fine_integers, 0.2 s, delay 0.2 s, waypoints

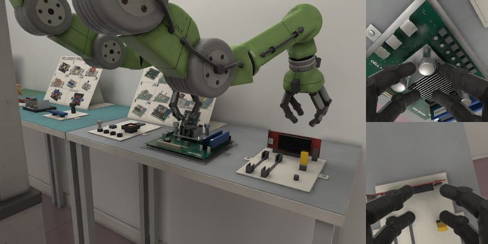R 569 -336 1020, 42 -7 -90, -17 -99 0, 30, tips 18 -23 147, 18 23 147, -18 23 147, -18 -23 147. L 554 50 965, -17 -19 -97, 75 -67 0, 27, tips 18 22 146, 18 -21 146, -18 -15 146, -18 14 146. Base. Camera -232 -488 1192, 79 56 -25, 58 -82 1
56888,-33637,101988,30196,-2579,6744,2955,1843,-2261,14653,1842,2295,14677,-1842,2312,14688,-1842,-2319,14683,55427,4953,96498,27531,12303,-3570,2684,1822,2197,14599,1842,-2087,14645,-1842,-1522,14595,-1842,1439,14598,0,0,0

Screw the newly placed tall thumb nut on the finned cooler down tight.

56831,-33668,102016,30208,-2804,6670,2986,1843,-2326,14645,1842,2359,14721,-1842,2351,14696,-1842,-2360,14691,56798,4597,96457,17948,23094,-2344,2582,1822,2126,14617,1842,-2101,14657,-1842,-2009,14599,-1842,2092,14696,-6,1,1
